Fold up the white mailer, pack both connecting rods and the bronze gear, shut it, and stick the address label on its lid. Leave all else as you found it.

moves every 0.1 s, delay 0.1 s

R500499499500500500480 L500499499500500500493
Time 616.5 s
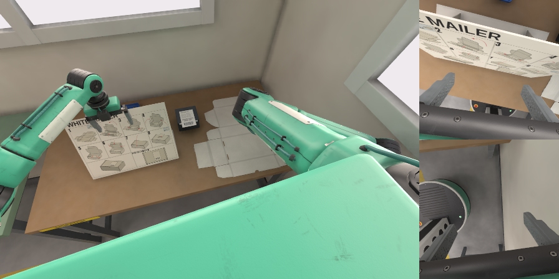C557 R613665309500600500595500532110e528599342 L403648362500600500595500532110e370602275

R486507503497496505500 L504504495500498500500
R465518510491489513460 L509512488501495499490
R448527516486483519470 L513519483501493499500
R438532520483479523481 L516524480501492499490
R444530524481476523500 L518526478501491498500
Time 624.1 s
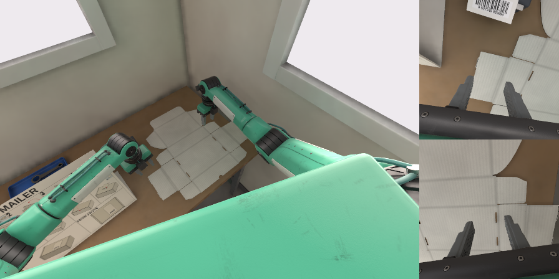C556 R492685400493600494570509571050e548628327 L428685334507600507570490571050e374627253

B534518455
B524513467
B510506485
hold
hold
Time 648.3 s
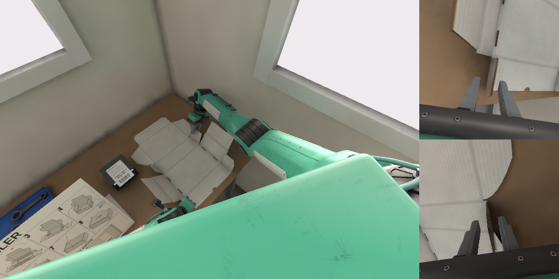C557 R475701393476594475565535567030e532620329 L473702299509589546564460565030e390644223

hold
hold
hold
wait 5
R500497496506500495504 L502497503493499507504e512504521
R499495492511500491500 L504494507485499514500
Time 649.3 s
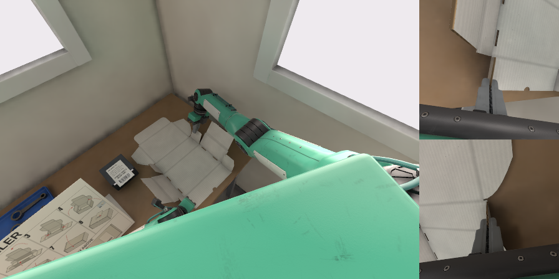C557 R475701393476594475565535567002e532620329 L473702299509589545564460565001e390644223

R500493489513499490500 L503492510484499514500
R502492487512499491500 L499492511487499511500
R503493483511500492500 L494492513489500509500
R504493481509500493500 L491492515491500507500
R507494480505500497500 L488492515495500503504
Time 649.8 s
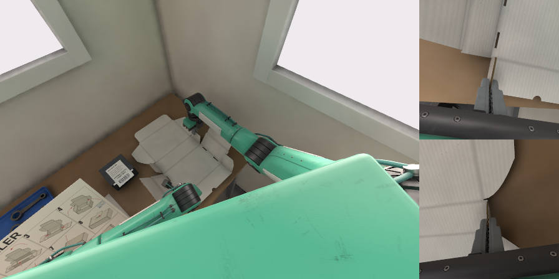C557 R475697388492600501570505571002e542633318 L473699302489598518570495571002e402646240

R510496480502499501504 L485493516498499499500
R512499478500498503500 L483496516499498497500e488493507
R514501477500498503500 L482498517500498497504e487492507
R514503477500498503504 L481501518500498497500
R513506477500497503500 L481504518500498497500
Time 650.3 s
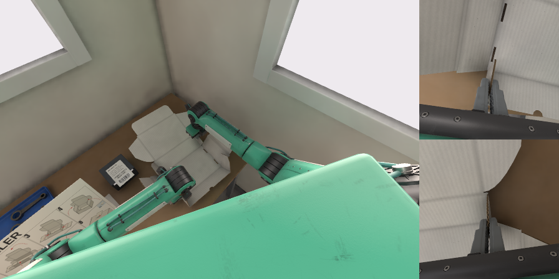C557 R480695380490599513572498570004e554640309 L467696309491599507571502570004e399643246

R512509477500497503500 L481507517499498497500
R512513477500498504500 L481510516498498497500
R512518479500498504504 L483513514498498497500
R510522481500497503500 L484516513499498498500
R507523485499497502500 L487517511
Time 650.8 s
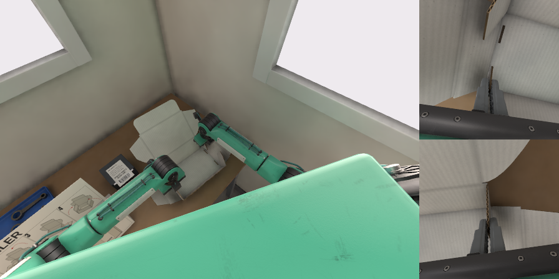C557 R487698372483597519572498570005e566645299 L458700317499600501571500570003e394641249

R504522488 L490515508500498501500
R501516493 L494509505500498501504
L498504502500499501500
R500505496
R500504497499499499504 L499501500
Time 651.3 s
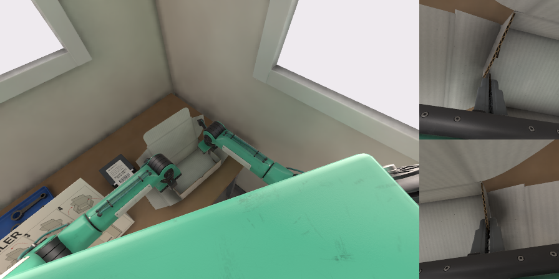C557 R490704368481596519571500571003e570647294 L454705320501600499570500571002e395641249

R500504497
hold
hold
R499505497499498499490 L499501500501499500520
R499506497 L499500500
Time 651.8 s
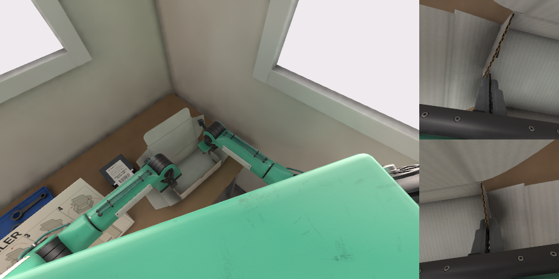C557 R490704368480596519571500570002e570647294 L454705320500600499570500571002e395641249

hold
R500506497 L500497499500502501507
R500507498502499501500 L501485495500510501500
R500508498504499503500 L502472492500519500512
R501508498505499504500 L503465490500527500500e480485511
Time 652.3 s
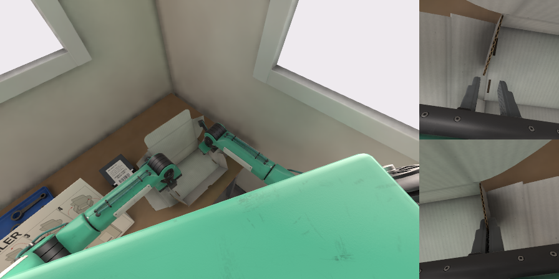C557 R490705367477595522571501571002e571647292 L454701318500600500577500564039e393640249

R500507499505499504500 L504466489500532500514e480482514
R500506499503499502500 L504474490500534500500
R500504500501499500500 L503483491499534500515
L504491493499534500500
L504497494500534500515
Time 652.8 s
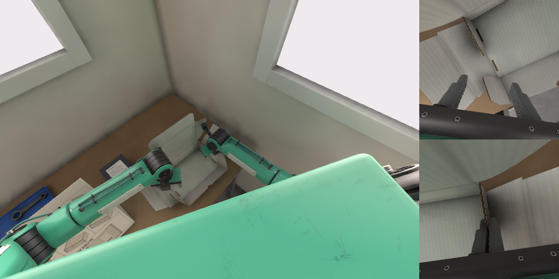C557 R490706367471592528570501571002e574648289 L456687314500600500600500507070e384632255

L504499494500534500500
L503499494499534500515
L504499494499534500500e493486514
L504499494500533499509
L504499495500528499500
